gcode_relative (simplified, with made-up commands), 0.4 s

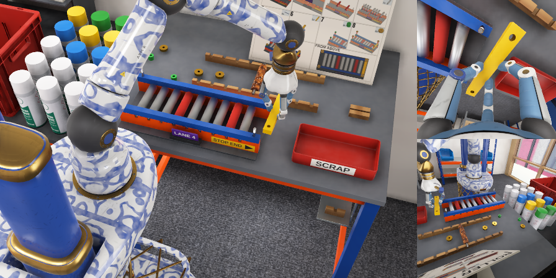R 438 -335 110, 0 4 -100, 0 -100 -4, 32, tips 0 -14 150, 22 19 148, -22 19 147. Base. Camera -529 -518 1077, 61 25 -75, 36 -93 -1

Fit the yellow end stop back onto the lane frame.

G91 G1 X-8.7 Y15.8 Z18.3 A1.2 B0.1 C2.9 S16.9
